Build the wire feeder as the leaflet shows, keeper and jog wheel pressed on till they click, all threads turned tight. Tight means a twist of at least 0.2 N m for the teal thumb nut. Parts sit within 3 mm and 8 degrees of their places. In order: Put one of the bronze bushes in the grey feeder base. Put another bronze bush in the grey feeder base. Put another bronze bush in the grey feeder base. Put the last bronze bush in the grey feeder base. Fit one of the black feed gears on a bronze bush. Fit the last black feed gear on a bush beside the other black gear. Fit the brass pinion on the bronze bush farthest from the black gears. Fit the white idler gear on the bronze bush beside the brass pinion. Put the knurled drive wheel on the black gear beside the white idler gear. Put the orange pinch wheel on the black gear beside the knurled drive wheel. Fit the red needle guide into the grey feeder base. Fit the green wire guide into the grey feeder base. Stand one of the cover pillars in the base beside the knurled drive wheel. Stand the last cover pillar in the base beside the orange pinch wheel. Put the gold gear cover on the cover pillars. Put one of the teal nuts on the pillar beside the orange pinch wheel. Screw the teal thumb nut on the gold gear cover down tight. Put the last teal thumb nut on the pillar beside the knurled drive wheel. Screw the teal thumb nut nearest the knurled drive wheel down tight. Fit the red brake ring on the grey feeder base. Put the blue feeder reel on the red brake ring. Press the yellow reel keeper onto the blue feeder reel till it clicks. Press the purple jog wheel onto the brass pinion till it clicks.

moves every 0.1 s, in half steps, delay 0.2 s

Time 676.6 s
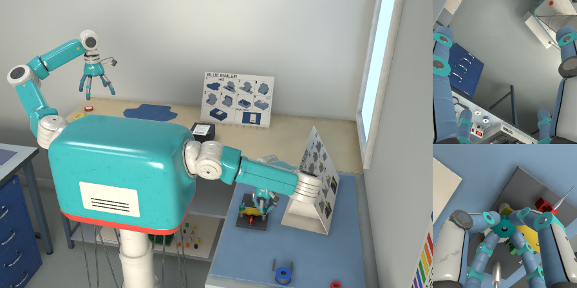C529 R545770603500600500425500566021t500484622i516500623m500517623r482500623e566698536 L371669668500600500597500477126t500573623i573500623m500427623r427500623e314645637

R498496499500540500500e500500500
hold
hold
hold
hold
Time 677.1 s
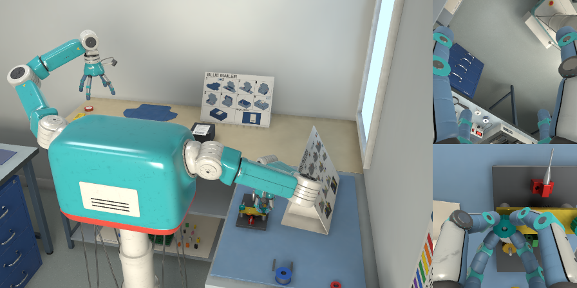C529 R545770603500600500445500584021t500484622i516500623m500517623r482500623e565699535 L371669668500600500597500477126t500573623i573500623m500427623r427500623e314645637

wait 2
Ri483500491m501484492
Rm501484492
Rm501484492
Rm501484492
Rt500505498i491500496m501492497r508500497
Rt500501500i499500500m500499500r501500500
R499498497500498500500t500498500i501500500m500501500r499500500
R501498498t500497500i503500500m500502500r498500500
R501498498500474500500m500502499r498500499
R500498500500430500500
R498498499500402500500
